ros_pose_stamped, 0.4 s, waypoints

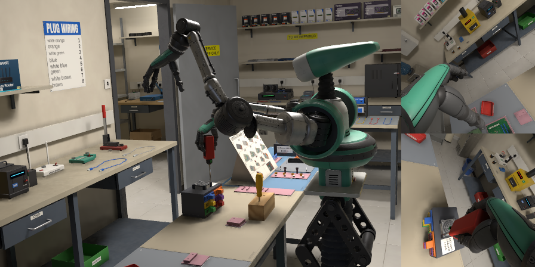R 565 -214 298, -1 -2 -100, 70 72 -2, 35, tips 16 21 124, 22 71 125, 5 72 125, -12 64 121, -28 67 109. L 482 331 624, 0 -1 -100, -100 1 0, 96, tips 15 12 123, 21 -106 124, 4 -106 125, -13 -107 122, -28 -104 102. Base. Camera -283 1816 763, 39 -90 -18, -92 -39 -6
right_pose: {position: {x: 0.5648, y: -0.2140, z: 0.2978}, orientation: {x: -0.376, y: -0.927, z: 0.011, w: 0.001}}
right_gripper: {position: 0.0351}
right_thumb: {thumb_x: 0.0159, thumb_y: 0.0214, thumb_z: 0.1244}
right_index: {index_x: 0.0217, index_y: 0.0710, index_z: 0.1252}
right_middle: {middle_x: 0.0048, middle_y: 0.0719, middle_z: 0.1252}
right_ring: {ring_x: -0.0119, ring_y: 0.0635, ring_z: 0.1214}
right_little: {little_x: -0.0280, little_y: 0.0670, little_z: 0.1091}
left_pose: {position: {x: 0.4819, y: 0.3312, z: 0.6243}, orientation: {x: 0.704, y: -0.710, z: 0.002, w: 0.002}}
left_gripper: {position: 0.0960}
left_thumb: {thumb_x: 0.0151, thumb_y: 0.0120, thumb_z: 0.1231}
left_index: {index_x: 0.0211, index_y: -0.1057, index_z: 0.1242}
left_middle: {middle_x: 0.0040, middle_y: -0.1062, middle_z: 0.1253}
left_ring: {ring_x: -0.0125, ring_y: -0.1069, ring_z: 0.1216}
left_little: {little_x: -0.0281, little_y: -0.1044, little_z: 0.1022}
base: {forward: 0.0000, left: 0.0000, turn_left: 0.000}

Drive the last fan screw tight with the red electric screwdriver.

right_pose: {position: {x: 0.5647, y: -0.2151, z: 0.2944}, orientation: {x: -0.377, y: -0.926, z: 0.013, w: 0.000}}
right_gripper: {position: 0.0192}
right_thumb: {thumb_x: 0.0240, thumb_y: 0.0764, thumb_z: 0.0943}
right_index: {index_x: 0.0198, index_y: 0.0363, index_z: 0.1104}
right_middle: {middle_x: 0.0048, middle_y: 0.0517, middle_z: 0.1178}
right_ring: {ring_x: -0.0109, ring_y: 0.0623, ring_z: 0.1214}
right_little: {little_x: -0.0279, little_y: 0.0668, little_z: 0.1091}
left_pose: {position: {x: 0.4819, y: 0.3310, z: 0.6243}, orientation: {x: 0.707, y: -0.707, z: 0.000, w: 0.000}}
base: {forward: 0.0000, left: -0.0002, turn_left: 0.000}
